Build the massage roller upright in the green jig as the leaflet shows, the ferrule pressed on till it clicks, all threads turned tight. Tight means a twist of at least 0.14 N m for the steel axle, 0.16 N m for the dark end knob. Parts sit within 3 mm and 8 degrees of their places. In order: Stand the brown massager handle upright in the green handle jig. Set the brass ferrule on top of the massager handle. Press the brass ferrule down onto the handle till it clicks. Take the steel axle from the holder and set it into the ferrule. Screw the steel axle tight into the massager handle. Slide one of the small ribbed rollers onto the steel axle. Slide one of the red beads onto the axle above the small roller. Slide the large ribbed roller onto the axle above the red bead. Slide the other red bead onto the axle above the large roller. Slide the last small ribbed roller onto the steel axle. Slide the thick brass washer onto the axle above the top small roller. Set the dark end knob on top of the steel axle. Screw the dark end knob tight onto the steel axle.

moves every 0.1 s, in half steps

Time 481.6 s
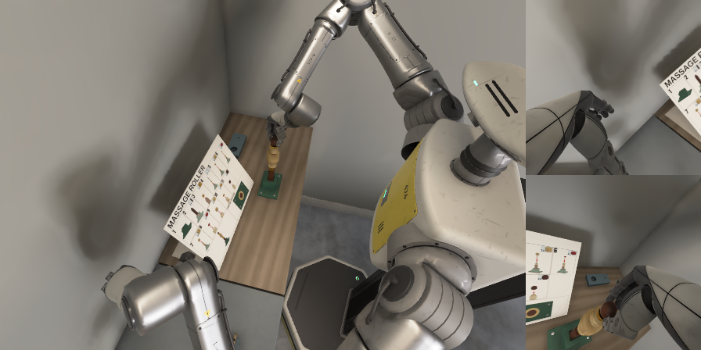C553 R521671421499600499451500587021t515530634i526569636m507565634r489547560e569566453 L442660286500600500591500459104t509510633i525388635m507387635r489387631e509661220

R505500497502618499500t498512497e424532459
R505500497501620498500t498512497
R503500497500620500500t498512497
R501500498500620500500t498512497m500498500e472540495
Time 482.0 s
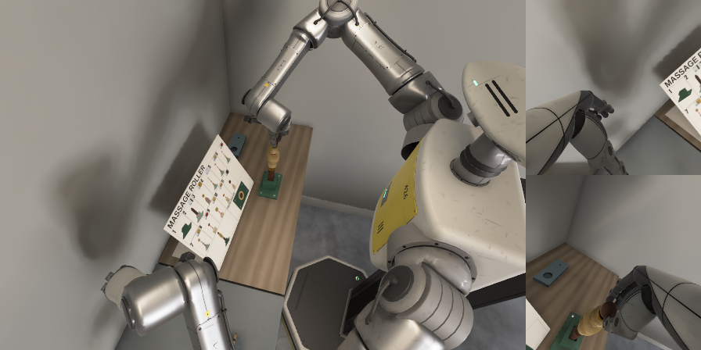C553 R521671420499600500544500590021t515530634i526569636m507565634r489547560e558573448 L442660286500600500591500459104t509510633i525388635m507387635r489387631e509661219

R501500498501618498500t498512497
R501500498500618500500t498512497
R500500500500620500500t498512497
R499500502500620500500t498512497e522536533
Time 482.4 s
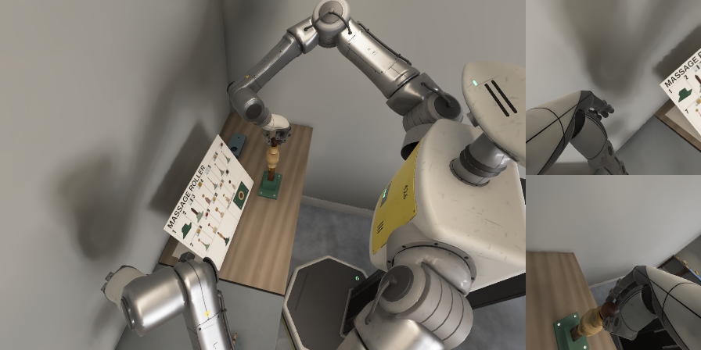C553 R521671419500600501597500526021t515530634i526569636m507565635r489547560e557581450 L442660286500600500591500459104t509510633i525388635m507387635r489387631e509661219

R499500502498620501500t498512497
R499500502498618501500t498512497
R501500502499618502500t498512497e560518547
R501500504499620502500t498512497m500498499
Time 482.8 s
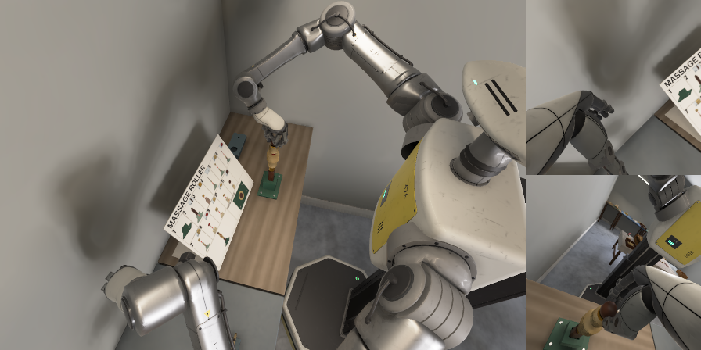C553 R520671420501600501583500444021t515530634i526569636m507565635r489547560e567586459 L442660286500600500591500459104t509510633i525388635m507387635r489387631e509661219

R501500504499620502500t498512497
R503500505497620503500t498512497e595502548
R503500505499620504500t497512497
R503500505499620502500t497512497
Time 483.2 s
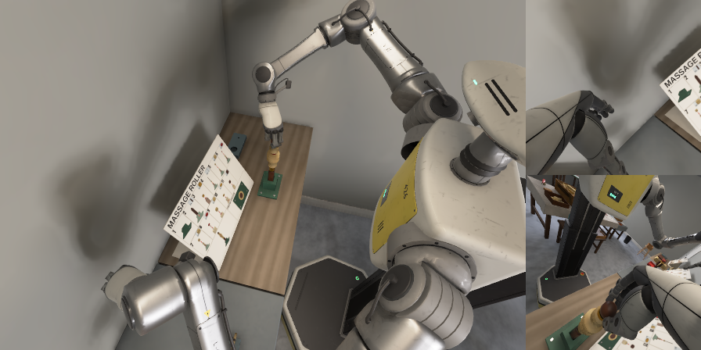C553 R520671420501600501522501402021t515530634i526569636m507565635r489547560e586585468 L442660286500600500591500459104t509510633i525388635m507387635r489387631e509661219

R503500505499620502500t497512497
R503500505499614504500t497512497e578468510
R503500503499598504500t497512497
R504498501499574504500t497512497
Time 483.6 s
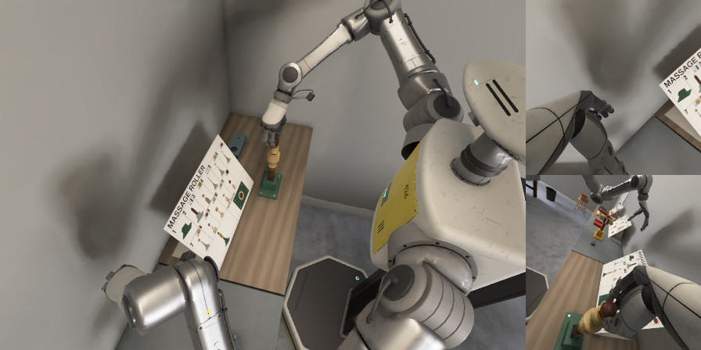C553 R520671421502600501437502422021t515530634i526568636m507565634r489547560e601578470 L442660286500600500591500459104t509510633i525388635m507387635r489387631e509661219

R504498499499538504500t497512497
Rt497512497
R502500501t497512497
Rt497512497
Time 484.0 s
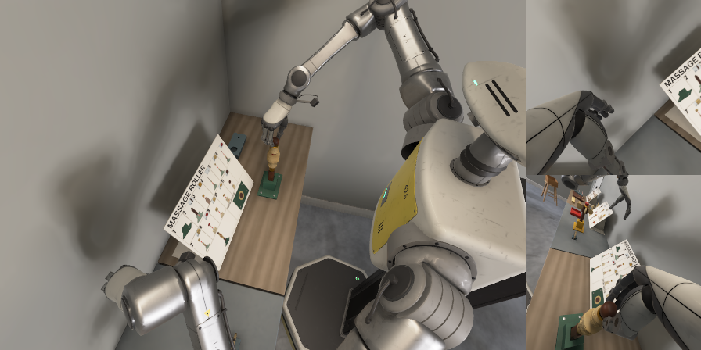C553 R520671421500600500425500434021t515530634i526568636m507565635r489547560e603575470 L442660286500600500591500459104t509510633i525388635m507387635r489387631e509661220

Rt498507499i499495499m500499500
R502500499500498500500t500501500i500499500m500499500
R502500499500482500500t500499500i500501500m500501500
R502500499500454500500
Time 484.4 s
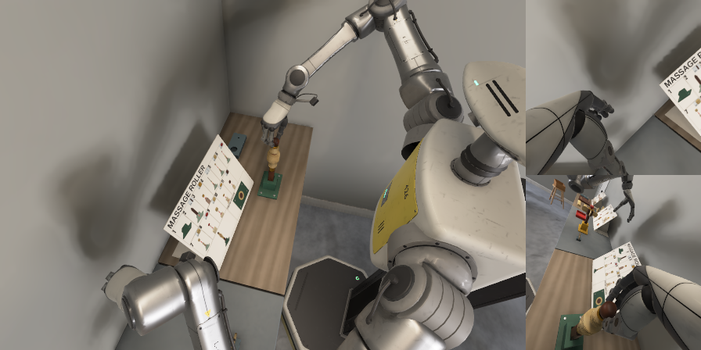C553 R520671421500600500431500427024t515528635i526570636m507566635r489547560e603576470 L442660286500600500591500459104t509510633i525388635m507387635r489387631e509661219

R502500499500426500500t500499500i500501500m500502500
R501500498500402500500i500501500m500502500
R501498498500390500500t499496500i500504500m500505500
R501498496499384498500t499494499i500508499m500509500r500498505
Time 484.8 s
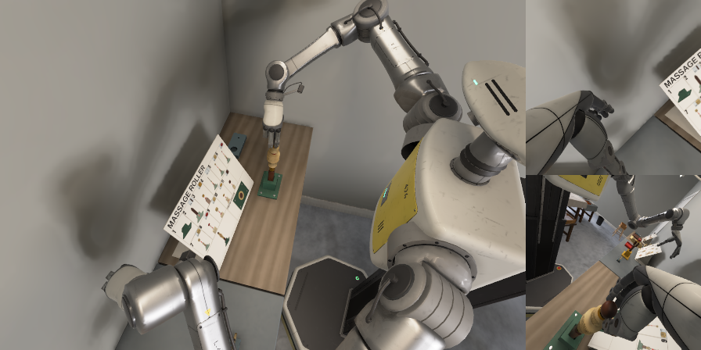C553 R520671421499600500496500400030t514525635i526573636m507570635r489547560e594585471 L442660287500600500591500459104t509510633i525388635m507387635r489387631e509661219

R502498494501382498500t499496499i500506499m500508500r500497507
R503498495501384498500t500500499r500497507e393508458
R505498497502384499500t500502500r500499506
R505496497502384499500i500499500
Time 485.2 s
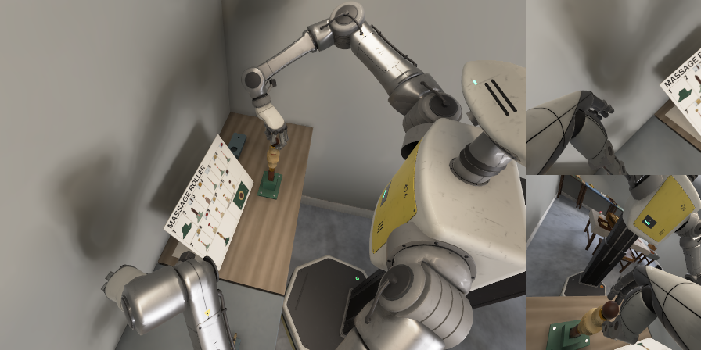C553 R520671420499600499564500424037t514524634i526578635m507576635r489544568e574588464 L442660286500600500591500459104t509510633i525388635m507387635r489387631e509661219

R504496499502382499500r500500503
R504498499502382499500e425484445
R504498501504384499500
R504496501504384499500
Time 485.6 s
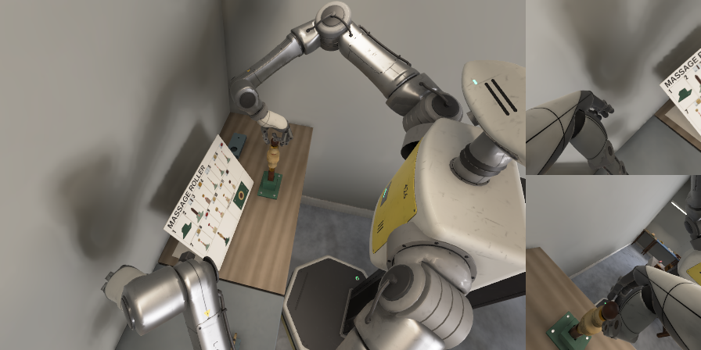C553 R521671420500600499600500508036t514524634i526577635m507577635r489544571e561585454 L442660286500600500591500459104t509510633i525388635m507387635r489387631e509661219

R503496503502384499500e467466460
R503496503502384501500
R503498503502384501500
R501496504502382501500
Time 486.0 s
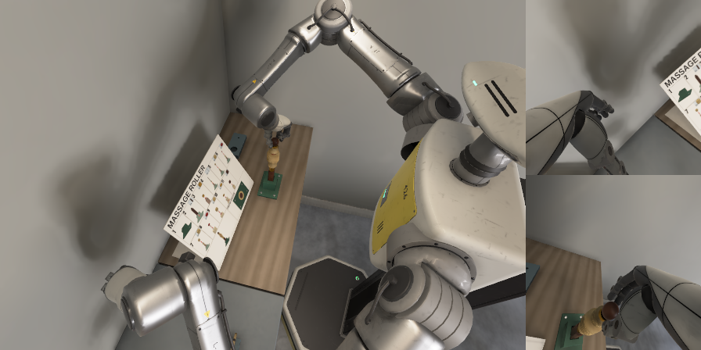C553 R521671420501600499560500580036t514524634i526577635m507577635r489544571e557578449 L442660286500600500591500459104t509510633i525388635m507387635r489387631e509661219

R501496504502382501500e516462496
R501496502501384502500
R503498503501384502500
R501496502499382502500e562468531
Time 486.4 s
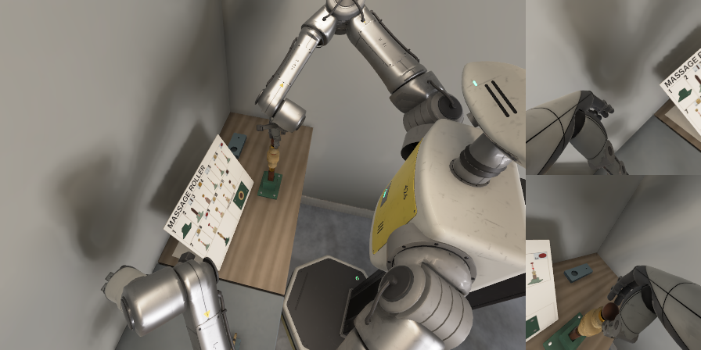C553 R520671421501600500480500598036t514524634i526577635m507577635r489544571e564571451 L442660286500600500591500459104t509510633i525388635m507387635r489387631e509661219

R502496501499382502500
R502496501499382502500
R502498501499384502500e605488548
R504498499498384501500
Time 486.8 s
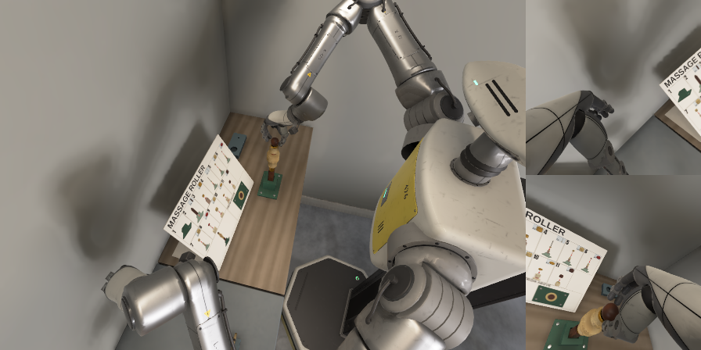C553 R520671421501600501419501559036t514524634i526577635m507577635r489544571e582567460 L442660286500600500591500459104t509510633i525388635m507387635r489387631e509661219

R504496499498388501500e594486529
R504496499498402501500e572490519
R502496499497428503500
R500496500495464503500e518498503
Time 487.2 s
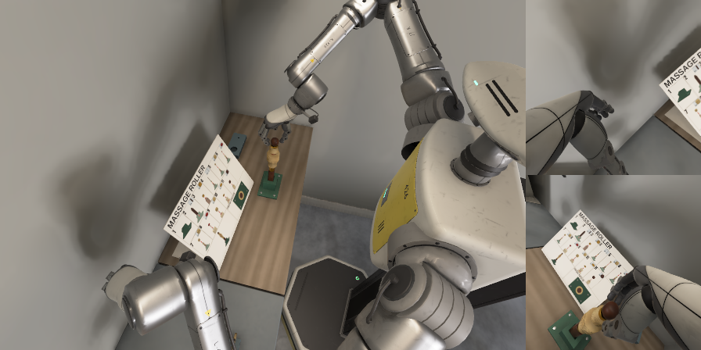C553 R520671421501600502400501490036t514524634i526577635m507577635r489544571e596564464 L442660286500600500591500459104t509510633i525388635m507387635r489387631e509661219

hold
R502498499498500501500
hold
hold
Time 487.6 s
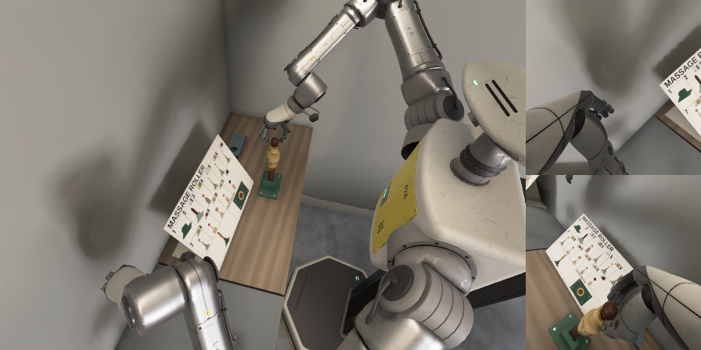C553 R520671421500600500401500489036t514524634i526577635m507577635r489544571e597565464 L442660286500600500591500459104t509510633i525388635m507387635r489387631e509661219

Rt500502500i500498500m500498500
Rt501504500i500496500m500496500
Ri500496500
Rt501504500i500496500m500496500
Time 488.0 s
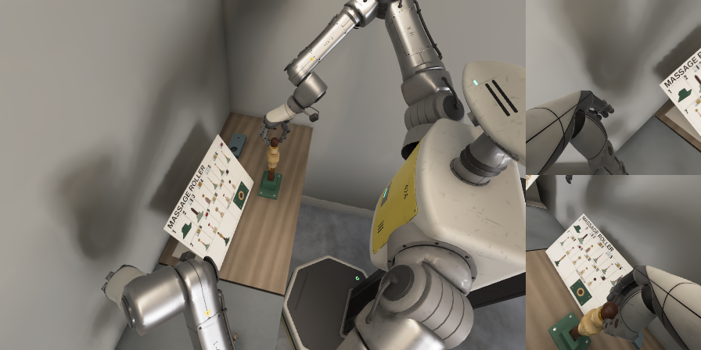C553 R520671421500600500401500489029t515528634i526573635m507573635r489544571e598565464 L442660286500600500591500459104t509510633i525388635m507387635r489387631e509661219

Ri500496500m500496500
Rt500498500i500496500m500496500
Ri500495500m500496500
Ri499501500m500496500
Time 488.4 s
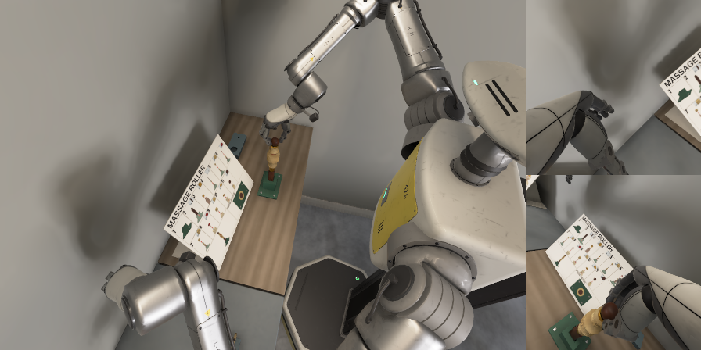C553 R520671421500600500401500489026t515526634i526569635m507569635r489544571e598565464 L442660286500600500591500459104t509510633i525388635m507387635r489387631e509661219

Rm500496500
Rt500501500i500499500m500501500
Rt501506499i500495499m500499499r500500499
Rt501508499r500500497
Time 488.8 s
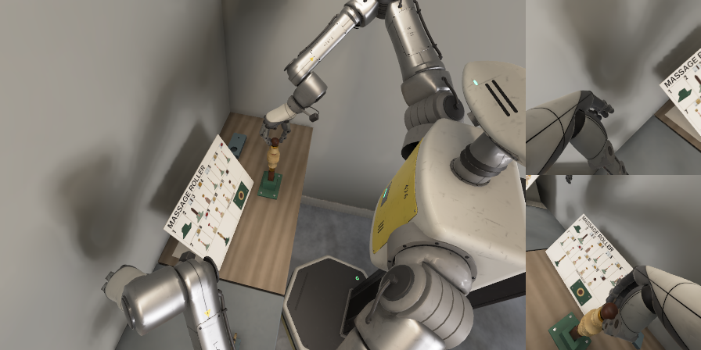C553 R520671421500600500401500489025t515527634i526568635m507567635r489544571e598565464 L442660286500600500591500459104t509510633i525388635m507387635r489387631e509661219

R504500499500512500500t500507499m500497499
R504500499501542498500t500507499i499496499r500500497
R502498501500572500500t500508499m500496499r500500497
R500498500502596501500t500509498i499495499r500500497e429518488
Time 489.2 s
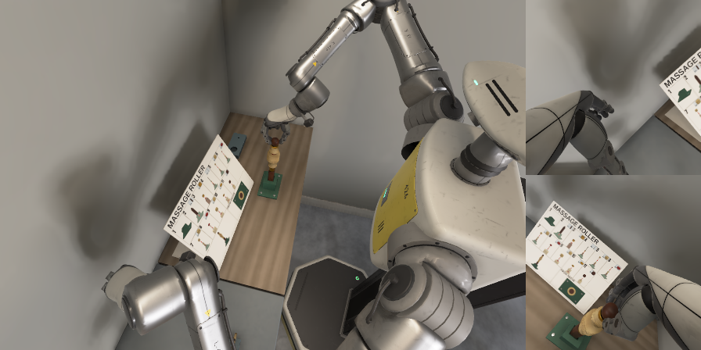C553 R520671421501600499403501526023t515528634i526568635m507567635r489544567e595568465 L442660286500600500591500459104t509510633i525388635m507387635r489387631e509661219

R500498500502608501500t500510498m499495498r500500497
R501498498504612501500t500511497i499494499m499494498r500501497e385508458
R502498499504612501500t500511497i499494498r500501497
R502498499504612499500t501513497i499492498m500493498r500501497e395518450
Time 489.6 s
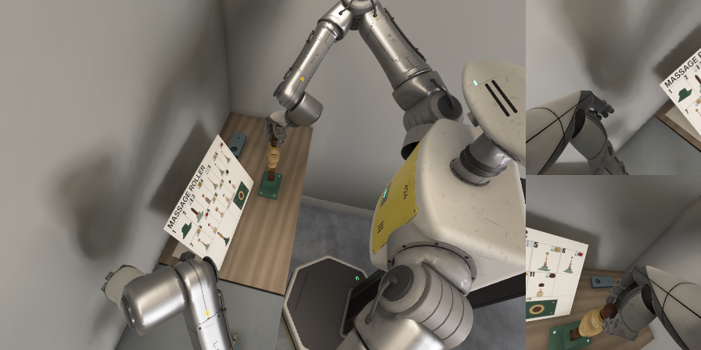C553 R520671421499600499452500587022t515528634i526567635m506566635r489545563e575571459 L441660286500600500591500459104t509510633i525388635m507387635r489387631e509661220

R504500499502614499500t501513497
R504498499502614499500t501513497i499493498r500501498e426528460
R504498501501614498500t501514497
R504500501501612498500t500514497r499502499
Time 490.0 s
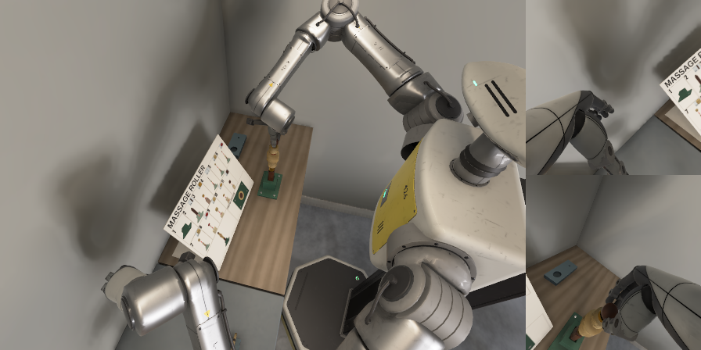C553 R520671421500600500531500595022t515528634i526566635m507566635r489546560e561576451 L442660286500600500591500459104t509510633i525388635m507387635r489387631e509661219

R504500499501612498500t500514497
R504500499500612500500t500514497e482540499
R502500499500612500500t500514496
R502498501500614500500t500514496
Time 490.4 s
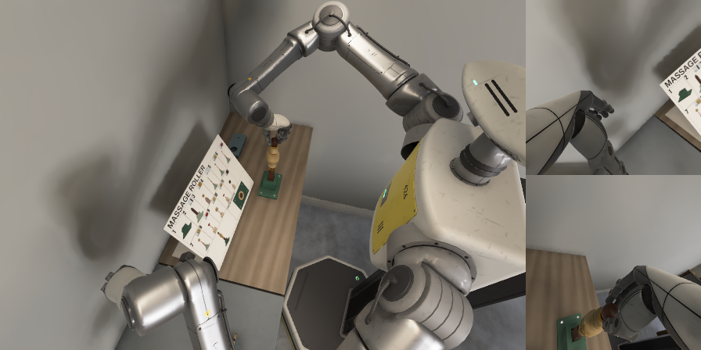C553 R521671420500600501590500543022t515528634i526566635m507566635r488547560e557584452 L442660286500600500591500459104t509510633i525388635m507387635r489387631e509661219

R502500501500614500500t500514496e517532523
R504500501498614501500t500513497
R504498501498614501500t500513497
R504498501499614502500t500513497
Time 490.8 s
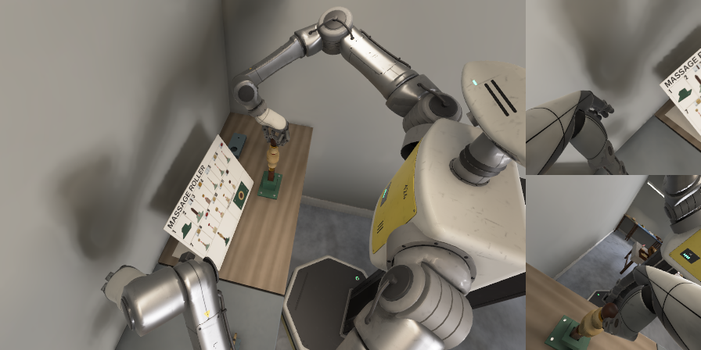C553 R521671420500600501596500472022t515528634i526566635m507566635r488547560e564590458 L442660286500600500591500459104t509510633i525388635m507387635r489387631e509661219

R502500501499612502500t500514497e562512541
R502500501498612501500t500514497
R502498501498614501500t500514497
R502498501499614504500t500514497
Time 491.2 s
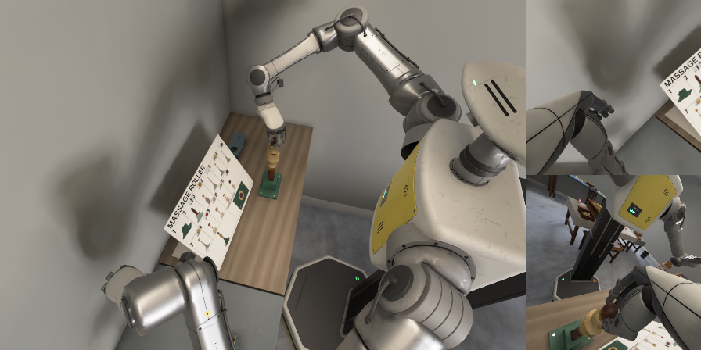C553 R521671420501600501546501411022t515528634i526566635m507566635r488547560e579591467 L442660286500600500591500459104t509510633i525388635m507387635r489387631e509661219

R502500501499614504500t500514497
R502500501499614504500t500514496e594484527
R501498502498614501500t500514496
R499498502499614504500t500514496
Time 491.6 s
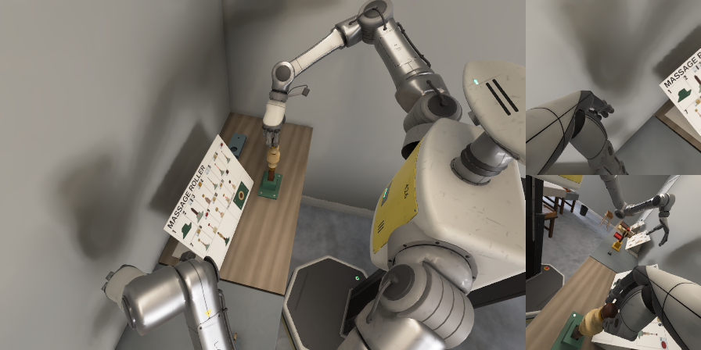C553 R520671420502600501467502406022t515528634i526566635m507566635r488547560e598587472 L442660286500600500591500459104t509510633i525388635m507387635r489387631e509661219

R500498500499606504500t500514497
R502498499499590504500t500514497e510426478
R502498499499566502500t500514497
R502498501499532502500t500514497
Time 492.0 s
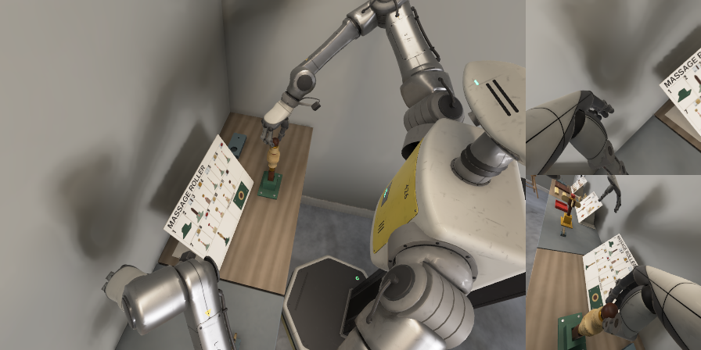C553 R520671420501600500415501447022t515528634i526566635m507566635r488547560e603573469 L442660286500600500591500459104t509510633i525388635m507387635r489387631e509661219

Rt500514497
Rt500514496
R504498501t500514496
Rt500514496
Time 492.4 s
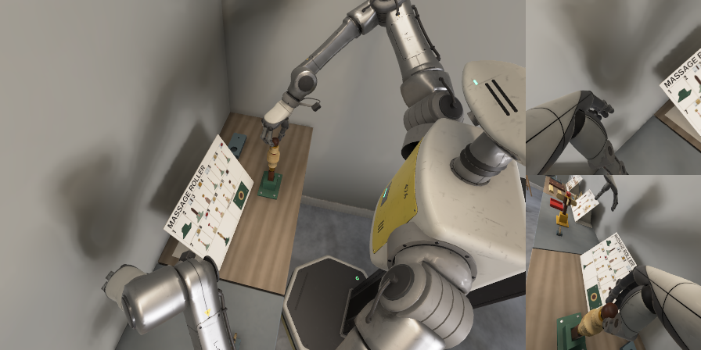C553 R520671421500600500415500448022t515528634i526566635m507566635r488547560e603572469 L442660287500600500591500459104t509510633i525388635m507387635r489387631e509661220

Rt500513497
R503498497t500513497
R503498497500502500500t499513497
Rt499514497
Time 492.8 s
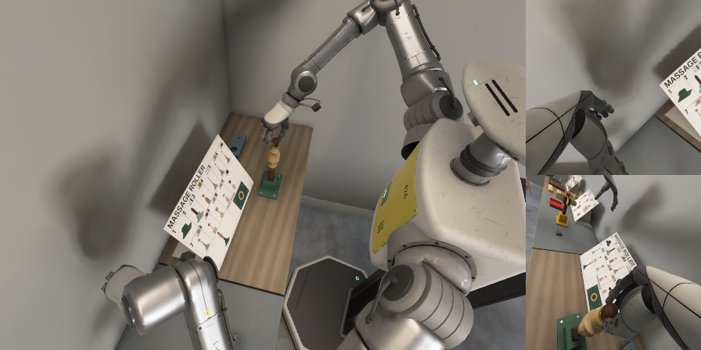C553 R520671420500600500414500448022t515528634i526566635m507566635r488547560e602571468 L442660286500600500591500459104t509510633i525388635m507387635r489387631e509661219

Rt499514497
Rt499514497
Rt499511497i499495498m500495498
R502498499502498501500t500504499i499498499m500498499
R502498499502494501500t500499500i500501500m500501500
R502498499500472500500
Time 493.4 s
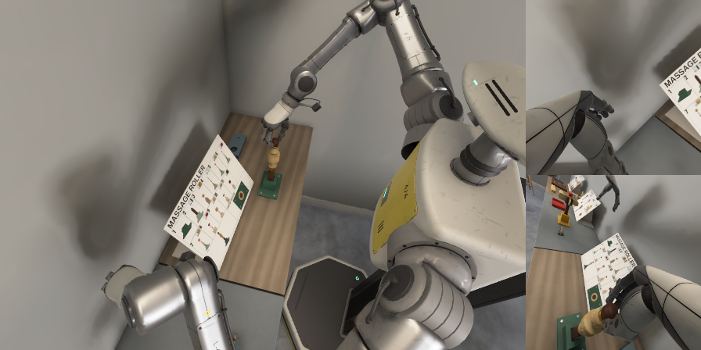C553 R520671420500600501416500446024t515527634i526567635m507567635r488547560e602571468 L442660286500600500591500459104t509510633i525388635m507387635r489387631e509661219

R502498499498444499500i500501500m500501500
R503500503498416499500t500499500i500501500m500501500
R503500503498396499500t500498500i500503500m500503500
R502500499498386499500t499494500i500508500m500508500r500499503
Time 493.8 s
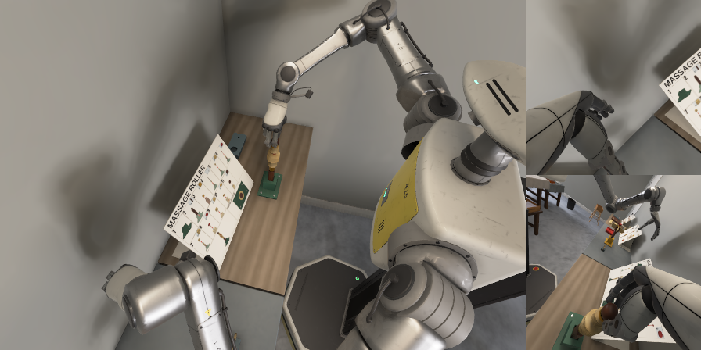C553 R521671421500600501466501406029t514525634i526570635m507570635r488547560e601586473 L442660287500600500591500459104t509510633i525388635m507387635r489387631e509661219

R501498496498384499500t499496500i500508500m500509500r501497506
R501498496500386500500t500499500m500506500r501497507
R503498497501386498500t500502500r500498507e394512464
R504500499501384498500r500499505
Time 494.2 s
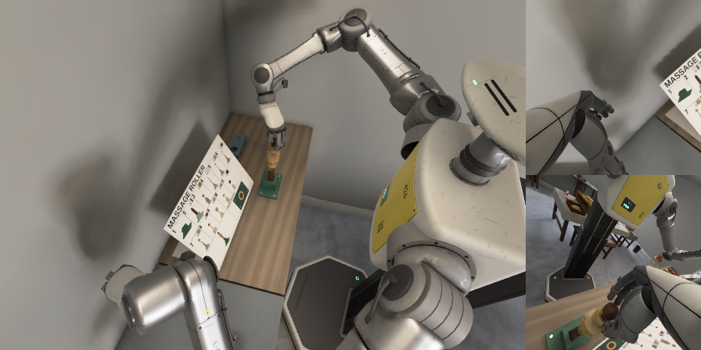C553 R521671420499600499547500412038t514523634i526577635m507577635r489543569e583592469 L442660286500600500591500459104t509510633i525388635m507387635r489387631e509661219

R502498501502384499500
R502498501502386499500t500501500e410494450
R502498501504384499500r500500501
R504498499504384499500
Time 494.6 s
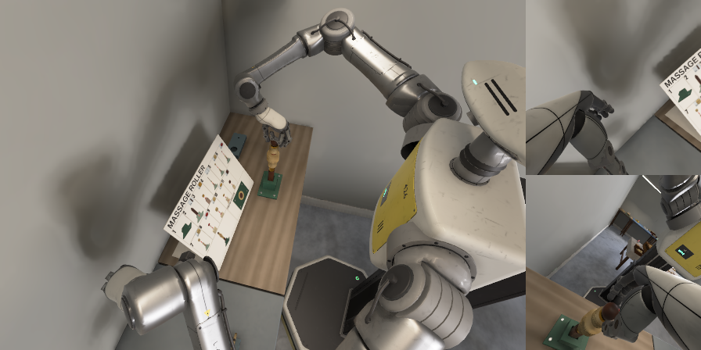C553 R521671420499600499597501476037t514524634i526577635m507577635r489543571e566591460 L442660286500600500591500459104t509510633i525388635m507387635r489387631e509661219

R502498501504386499500e444478454
R501498502502386499500
R501498502502384499500i499500500
R501498502504384499500e480464472
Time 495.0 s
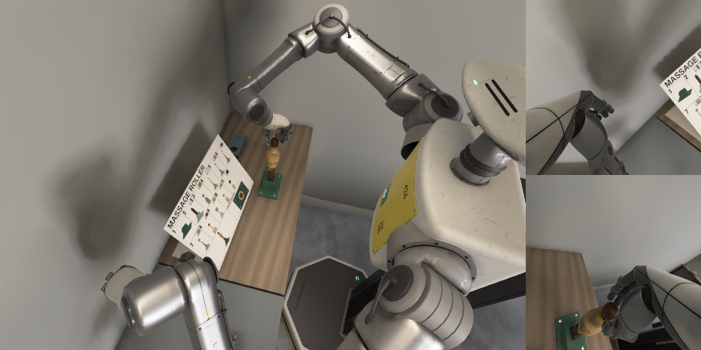C553 R521671420500600499583501555037t514524634i526577635m507577635r489543571e558586453 L442660286500600500591500459104t509510633i525388635m507387635r489387631e509661219

R501498502504384501500
R502498501502384501500
R502498501502384501500
R501498502502386501500e534462513
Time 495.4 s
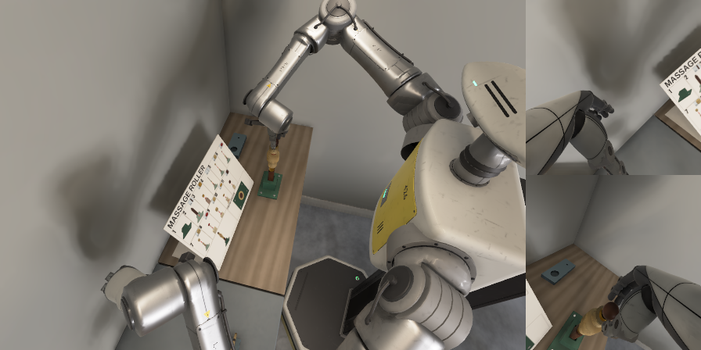C553 R520671420501600500515500599037t514524634i525577635m507577635r489543571e560579452 L442660286500600500591500459104t509510633i525388635m507387635r489387631e509661219

R503498503499386502500
R502496501499386502500
R502496501499384502500e584474541
R502498501499384502500
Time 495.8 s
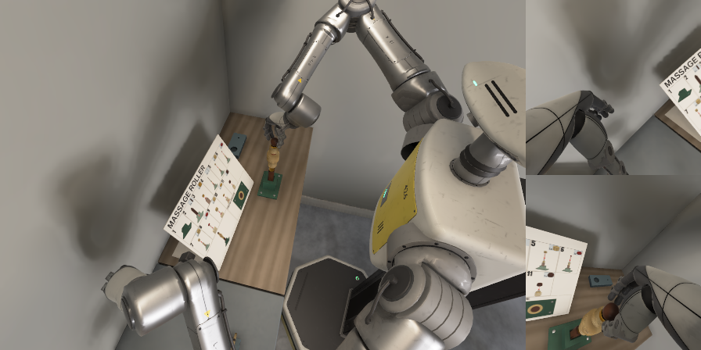C553 R520671420501600500445500584037t514524634i525577635m507577635r489543571e574572458 L442660286500600500591500459104t509510633i525388635m507387635r489387631e509661219

R504498501499384502500
R504498499498384501500e610490539
R504498499498386501500
R504496499498404501500
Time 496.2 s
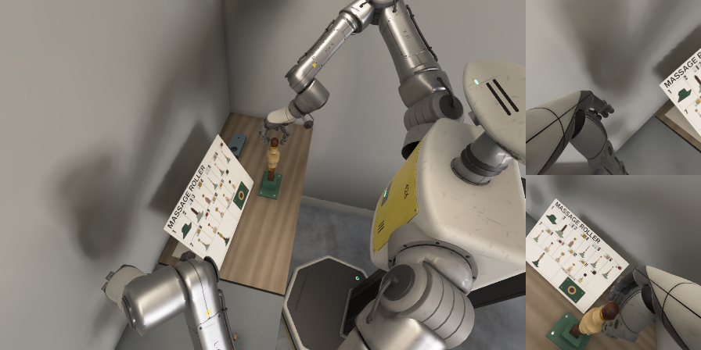C553 R520672420502600501401502516037t514524634i525577635m507577635r489543571e594569466 L442660286500600500591500459104t509510633i525388635m507387635r489387631e509661219

R502496501495426503500e536492503
R500496500495456503500
Re506504502
R502498501
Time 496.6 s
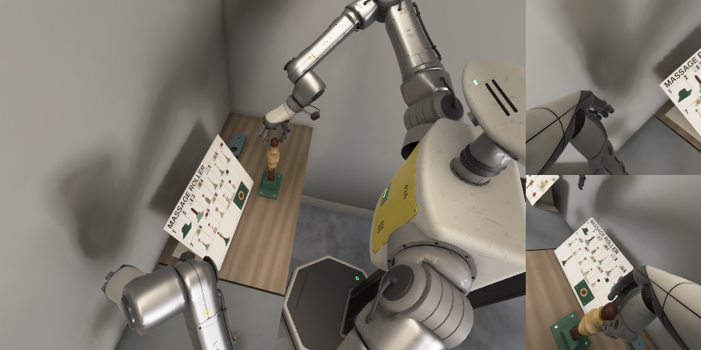C553 R520671420500600501402501480037t514524634i525577635m507577635r489543571e600568466 L442660286500600500591500459104t509510633i525388635m507387635r489387631e509661219

hold
R502498499
Rt500502500i500499500m500498500
Rt501506500i500495500m500495500
Rm500495500
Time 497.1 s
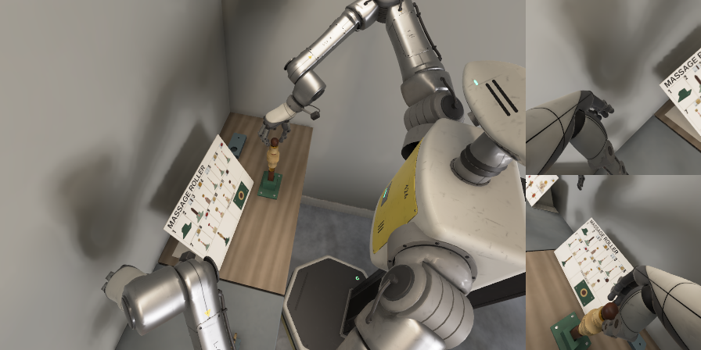C553 R520671420500600500402500481033t515526634i525576635m507575635r489543571e600568467 L442660286500600500591500459104t509510633i525388635m507387635r489387631e509661219

Rt501505500i500495500m500495500
Rt500499500i500495500m500495500
Rt500499500i500495500m500495500
Ri500495500m500500499
